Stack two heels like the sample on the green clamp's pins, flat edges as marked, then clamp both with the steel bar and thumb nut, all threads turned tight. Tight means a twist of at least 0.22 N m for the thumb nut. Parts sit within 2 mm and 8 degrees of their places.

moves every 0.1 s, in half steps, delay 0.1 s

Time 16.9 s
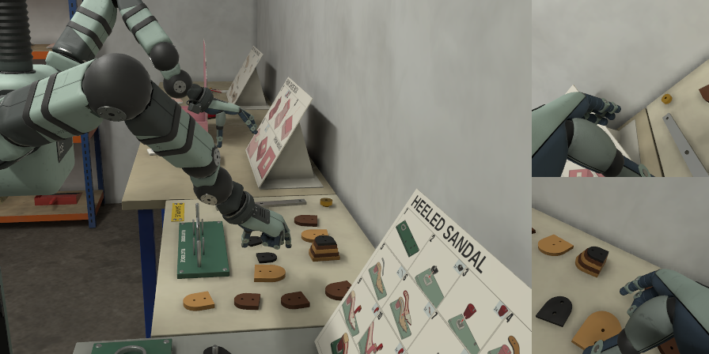C518 R499626512500591541600500500051t513496604i513583605m505537563r492534555e446534443 L479595605528596506409528470080t513510603i518411604m503411605r489410602e404502619

R506534501483500496500 L509528485509530495500e509542546
R500514500492502498500
hold
L499498498
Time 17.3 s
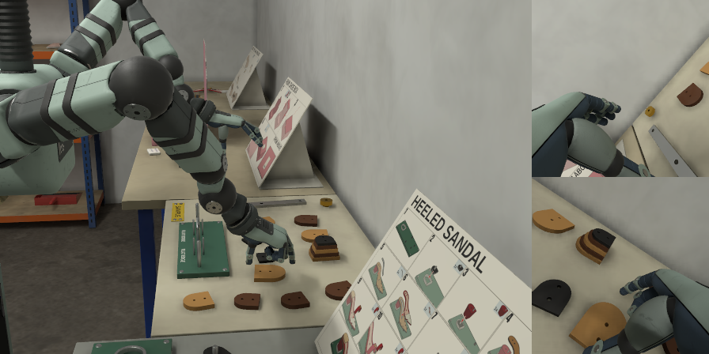C518 R500632512501595531600498500051t513496604i513583605m505537563r492534555e452536453 L482600603532595505406532489080t513510603i518411604m503411605r489410602e406511629

R499498498
hold
hold
R499496498
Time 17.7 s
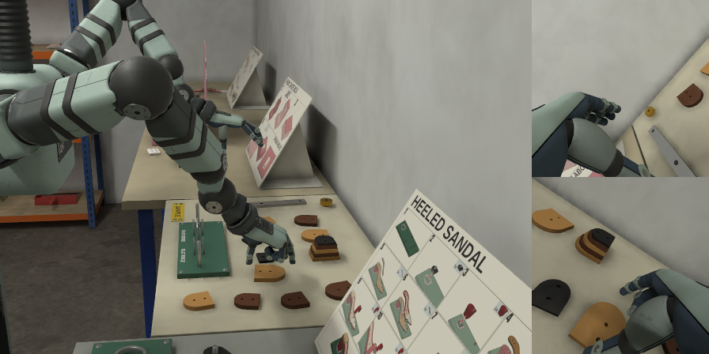C518 R500632512501595531600498500051t513496604i513583605m505537563r492534555e452536453 L482600603531595505406532489080t513510603i518411604m503411605r489410602e406511629

hold
R496498498
hold
hold
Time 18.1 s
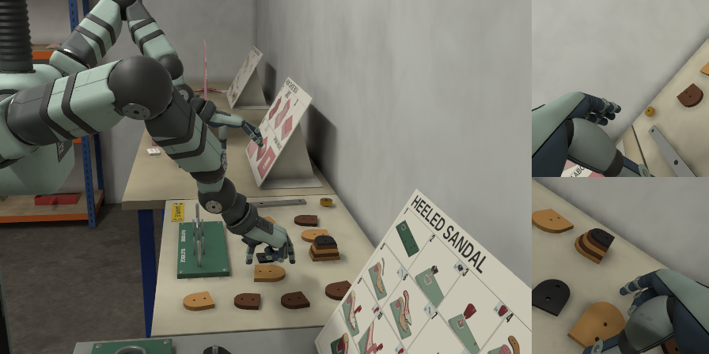C518 R500632512501595531600498500051t513496604i513583605m505537563r492534555e452536453 L482600603531595505406532489080t513510603i518411604m503411605r489410602e406511629

R496510498
R493520497502500499500
R493524497
R497520499t500502500i500497500
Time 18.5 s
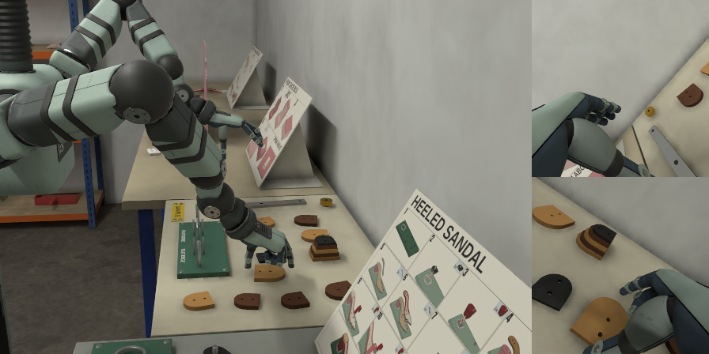C518 R500635511502595531600498500051t513496604i513583605m505537563r492534555e452538453 L482600603531595505406532489080t513510603i518411604m503411605r489410602e406511629

R499514498t500505500i500494500
R497510499 L497498499
Rt500505500i500494500
Rt500506500i500494500
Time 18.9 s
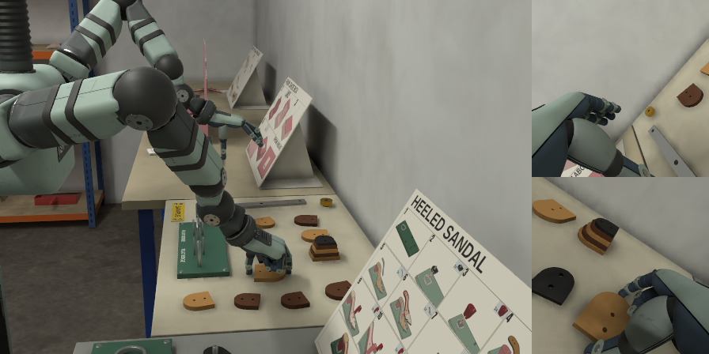C518 R500638511502595531600498500046t513499604i513577605m505537563r492534555e453540453 L482600602531595505406532489080t513510603i518411604m503411605r489410602e406511629

Rt500506500i500494500
Rt499506500i499494500
Ri500496500m500500499
Rt500512501i501491500m500500497r500500498
Rt500517501i501486500
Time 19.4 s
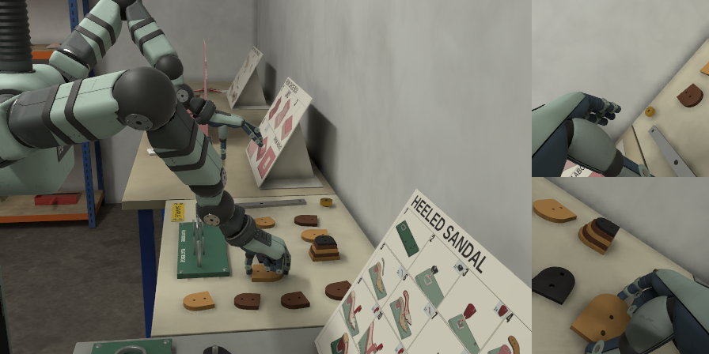C518 R499638511501595531600498500042t513500604i513572605m505537562r492534555e453540453 L482600602531595505406532489080t513510603i518411604m503411605r489410602e407511629

Rt500518500i501486499m500500497r500500497
R500498500t500518500i500486499m500500497
R500480500i501486499r500500498
R496456500m500500497r500500498
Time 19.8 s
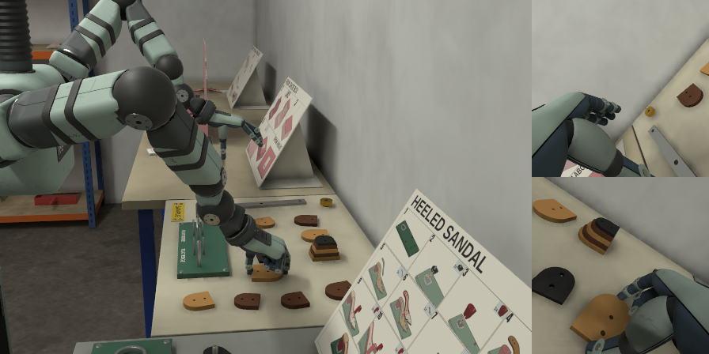C518 R500637511501595531600499500040t513501604i513571605m505537558r492534552e453540453 L482600602531595505406532489080t513510603i518411604m503411605r489410602e407511629

R477432509499498498500r500500498
R459422521500496500500
R434434534500494500500i501485499m500500498r500500498
R416454542500492500500
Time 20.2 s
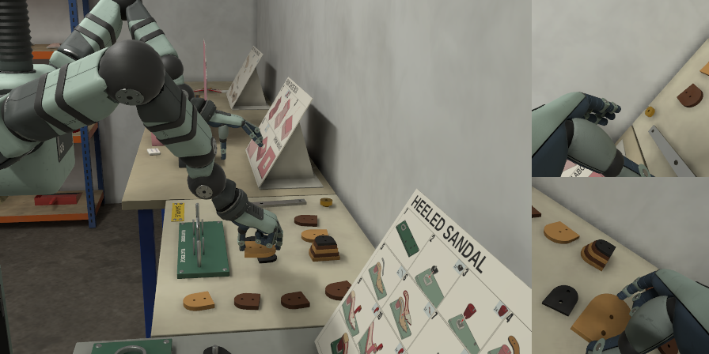C518 R494624514501595531600498502040t512502604i513572606m505537556r492534550e449531452 L482600602532595505406532489080t513510603i518411604m503411605r489410602e406511629

R408468549500490500500
R407478550500490500500t502517500m500501498r500501499e498468550
R409490547498492501500e504476563
R421504539498492501500e507486573
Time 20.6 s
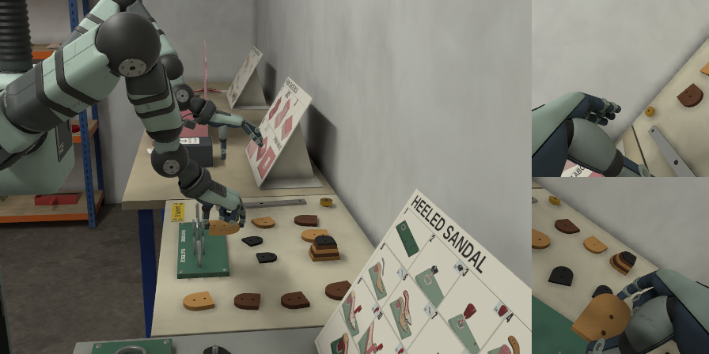C518 R474618524499595531600498509040t513502604i513572606m505537554r492534548e447522460 L482600603531595505406532488080t513510603i518411604m503411605r489410602e406511629

R448520527e514504557
R477530512500498500500r500501499
R491524501
hold
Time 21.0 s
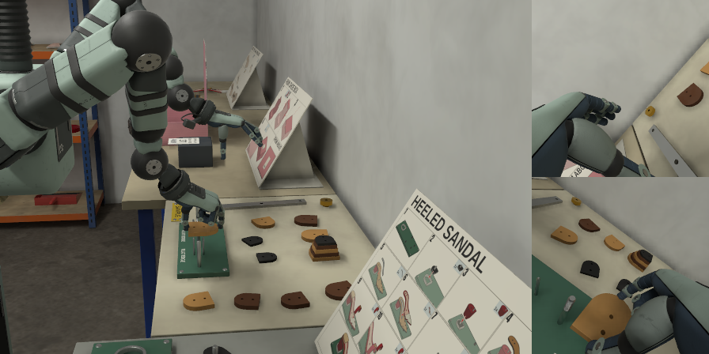C518 R465622529498595530599498512041t513502604i513572606m505538553r492535547e450522472 L482600603531595505406532488080t513510603i518411604m503411605r489410602e406511629

hold
hold
hold
hold
